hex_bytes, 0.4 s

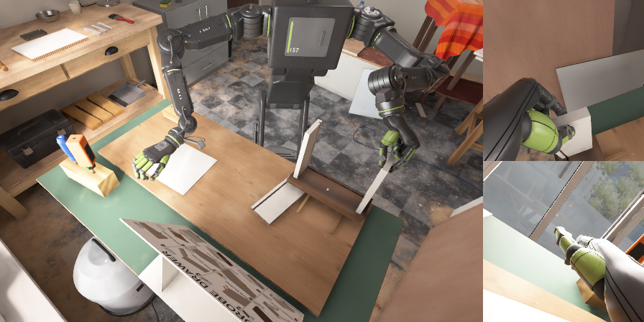R -295 718 561, -34 83 -44, -55 -55 -63, 0, tips 64 96 80, 23 80 105, 5 84 111, -13 78 106, -32 69 91. L 400 529 464, -25 90 -35, -81 0 59, 1, tips 16 -35 124, 16 -58 126, 7 -45 63, -10 -43 56, -22 -42 51. Base. Camera 1594, 1 74 67, 100 -1 0

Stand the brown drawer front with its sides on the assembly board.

8286B985A81A8D66B0FFF800800800800800800800800800800800800800800800800800800800800800FFF800800800800800800800800800800800800800800800800800800
